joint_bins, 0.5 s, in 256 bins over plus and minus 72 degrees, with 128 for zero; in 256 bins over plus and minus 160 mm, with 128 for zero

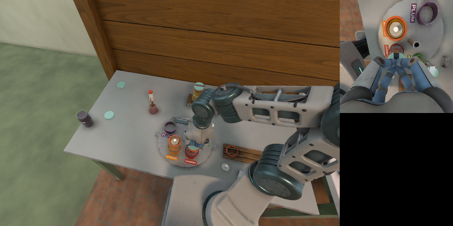R joints 37 -102 -3 135 0 48 111, 302 137 146, 1 0 -100, 70 -72 0, 2, tips 0 -10 158, 12 0 158, 0 11 158, -12 0 158. Torso joints 596. Base. Camera 8 178 757, 56 13 -82, 23 -97 0

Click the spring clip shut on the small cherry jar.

128 128 128 128 128 127 128 0 128 133 125 121 128 124 128 120 124 136 128 124 127 128 128 128
